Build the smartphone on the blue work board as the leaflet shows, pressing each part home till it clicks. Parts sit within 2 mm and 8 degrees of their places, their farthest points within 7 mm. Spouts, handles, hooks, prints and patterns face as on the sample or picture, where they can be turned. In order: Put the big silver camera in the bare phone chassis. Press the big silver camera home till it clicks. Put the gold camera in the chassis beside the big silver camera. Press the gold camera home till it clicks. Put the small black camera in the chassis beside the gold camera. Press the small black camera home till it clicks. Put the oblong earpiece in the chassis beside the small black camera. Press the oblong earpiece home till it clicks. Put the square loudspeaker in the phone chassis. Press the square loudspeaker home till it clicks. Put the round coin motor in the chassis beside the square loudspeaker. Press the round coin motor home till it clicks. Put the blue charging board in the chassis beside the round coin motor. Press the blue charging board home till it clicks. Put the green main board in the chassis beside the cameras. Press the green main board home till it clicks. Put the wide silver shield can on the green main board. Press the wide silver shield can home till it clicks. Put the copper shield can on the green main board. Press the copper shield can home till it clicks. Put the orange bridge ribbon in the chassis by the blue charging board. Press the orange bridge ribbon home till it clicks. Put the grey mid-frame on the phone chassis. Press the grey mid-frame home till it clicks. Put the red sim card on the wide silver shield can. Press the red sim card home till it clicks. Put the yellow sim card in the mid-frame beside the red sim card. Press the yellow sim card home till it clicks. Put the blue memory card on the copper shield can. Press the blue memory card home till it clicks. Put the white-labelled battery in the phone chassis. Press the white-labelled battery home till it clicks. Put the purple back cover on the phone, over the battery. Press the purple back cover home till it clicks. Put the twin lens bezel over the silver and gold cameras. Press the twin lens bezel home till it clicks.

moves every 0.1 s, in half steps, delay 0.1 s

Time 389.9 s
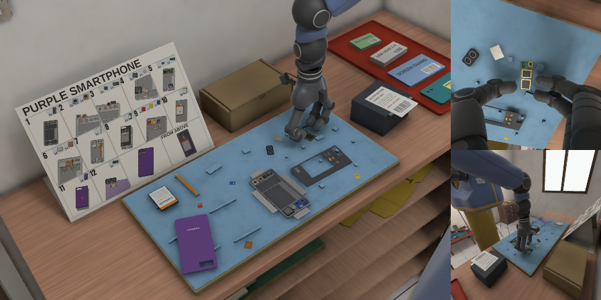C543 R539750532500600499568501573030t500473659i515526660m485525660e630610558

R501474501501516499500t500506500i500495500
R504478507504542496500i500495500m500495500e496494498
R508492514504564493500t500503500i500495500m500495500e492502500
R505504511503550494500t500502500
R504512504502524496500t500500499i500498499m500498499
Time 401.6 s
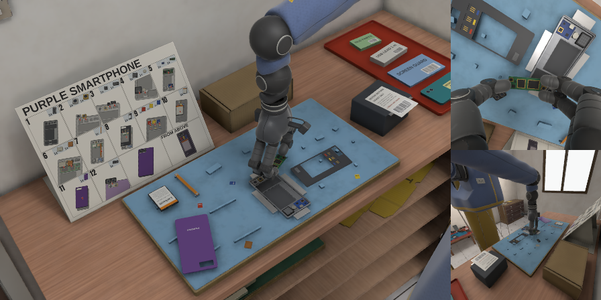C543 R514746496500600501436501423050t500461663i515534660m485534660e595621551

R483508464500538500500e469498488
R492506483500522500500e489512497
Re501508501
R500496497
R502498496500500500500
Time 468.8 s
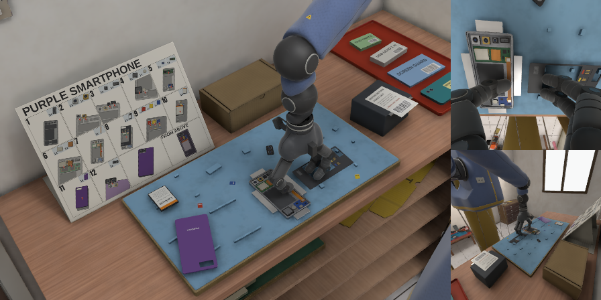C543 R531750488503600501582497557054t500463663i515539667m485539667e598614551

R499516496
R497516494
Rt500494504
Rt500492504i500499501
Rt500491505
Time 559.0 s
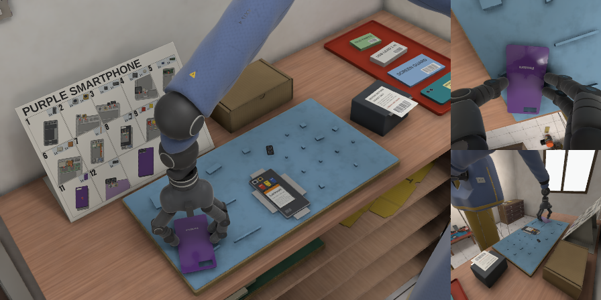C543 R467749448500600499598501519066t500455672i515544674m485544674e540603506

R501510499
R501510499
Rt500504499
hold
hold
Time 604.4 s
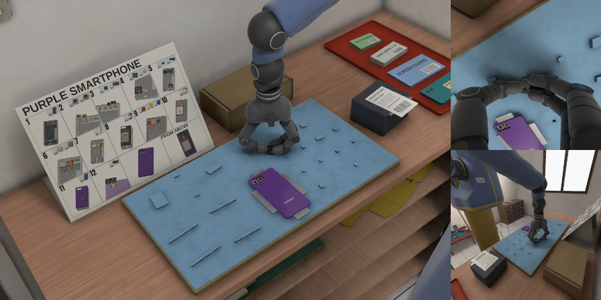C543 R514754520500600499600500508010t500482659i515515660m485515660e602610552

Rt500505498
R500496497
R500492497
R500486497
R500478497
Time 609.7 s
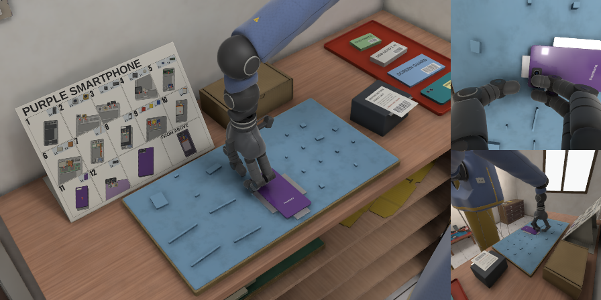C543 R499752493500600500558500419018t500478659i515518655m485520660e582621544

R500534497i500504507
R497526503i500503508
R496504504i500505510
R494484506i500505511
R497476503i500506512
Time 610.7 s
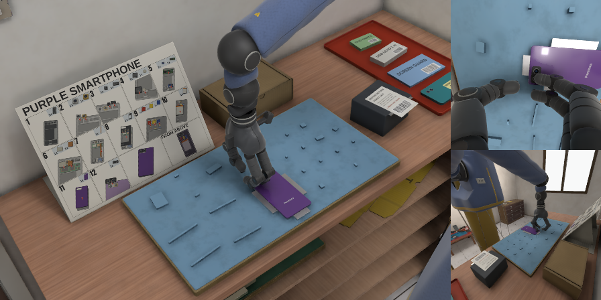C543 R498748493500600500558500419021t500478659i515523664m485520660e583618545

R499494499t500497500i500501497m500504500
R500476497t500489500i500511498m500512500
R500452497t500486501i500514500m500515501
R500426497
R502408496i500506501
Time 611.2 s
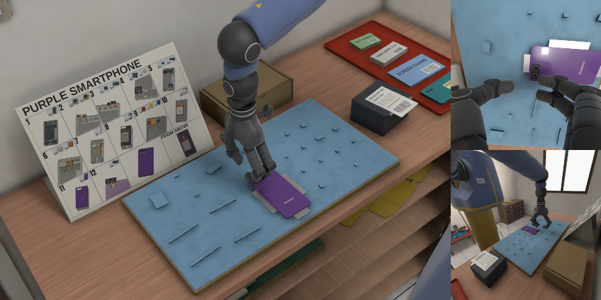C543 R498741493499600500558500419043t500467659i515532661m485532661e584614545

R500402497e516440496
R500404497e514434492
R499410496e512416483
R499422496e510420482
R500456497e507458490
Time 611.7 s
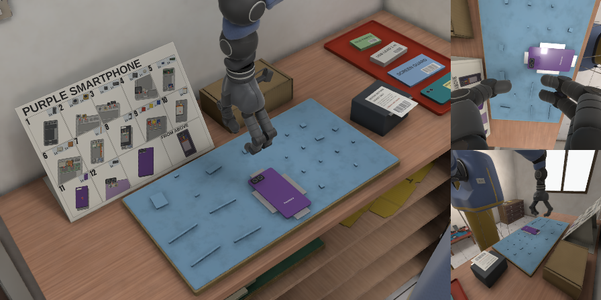C543 R498714493499600500558500419050t500463660i515535661m485535661e589591541

R500492497
R499506499
hold
R500498497
hold
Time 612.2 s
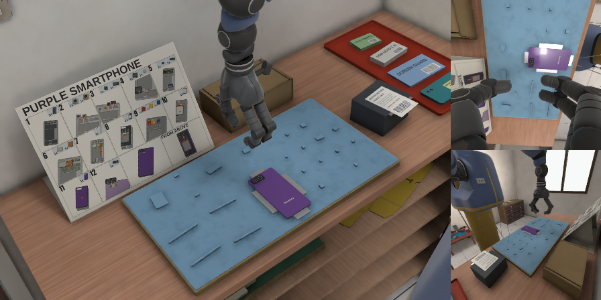C543 R498713493500600500558500419050t500463660i515535661m485535661e589590541

hold
hold
hold
hold
hold
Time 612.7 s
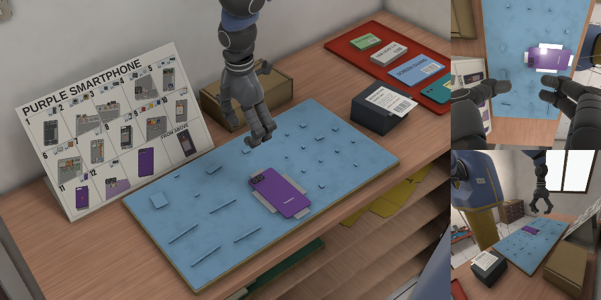C543 R498713493500600500558500419050t500463660i515535661m485535661e589590541

hold
hold
hold
hold
hold
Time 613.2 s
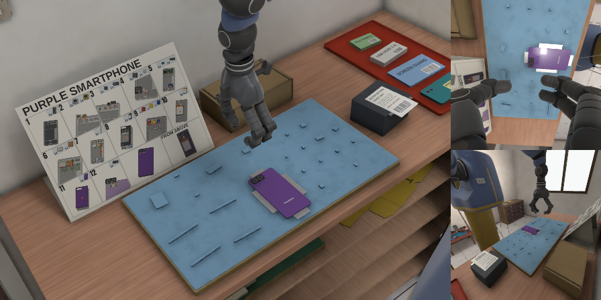C543 R498713493500600500558500419050t500463660i515535661m485535661e589590541

done
